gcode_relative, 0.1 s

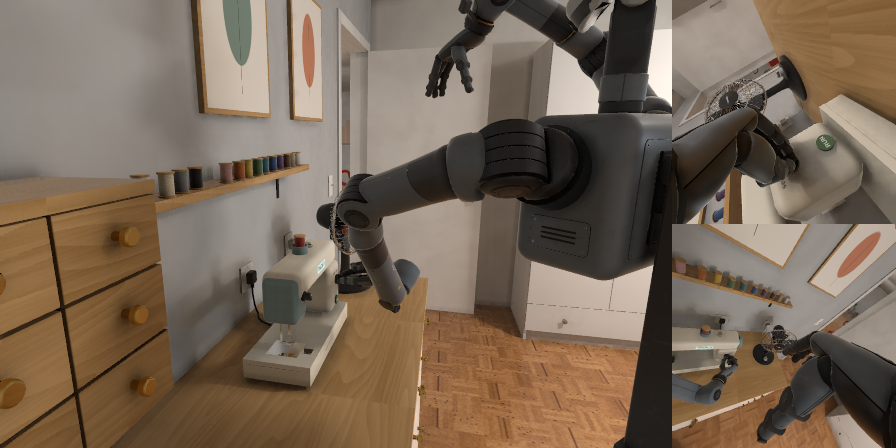R 438 -6 681, 0 0 -100, 100 0 0, 96, tips 17 -13 122, 29 106 124, 6 107 125, -18 107 121. L 686 141 151, 69 70 -21, -71 71 5, 4, tips 17 -36 123, 24 -57 125, 6 -56 124, -13 -42 57. Camera -320 765 585, 84 -50 -22, -51 -86 -1

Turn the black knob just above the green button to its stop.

T1 G91 G1 X0.0 Y0.1 Z0.0
T2 G91 G1 X0.0 Y0.1 Z0.0 A2.9 B3.0 C0.4 S0.0
